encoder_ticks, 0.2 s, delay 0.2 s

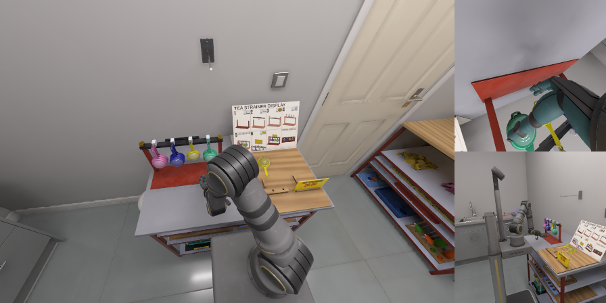R joints -38 36 0 137 26 -60 -116, 461 167 905, 93 -36 -10, 26 81 -53, 81, tips 13 -9 104, 18 87 105, 3 87 106. Torso joints 582. Base. Head -8 47. Camera 18 149 1554, 68 -10 -73, -14 -99 0
1620,2458,2044,3602,2348,1366,723,81,13,-9,104,18,87,105,3,87,106,582,0,0,2048,1957,2583

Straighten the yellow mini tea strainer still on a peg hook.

1633,2436,1973,3531,1975,1456,636,80,13,-9,104,18,87,105,3,87,106,582,0,0,2048,1957,2583
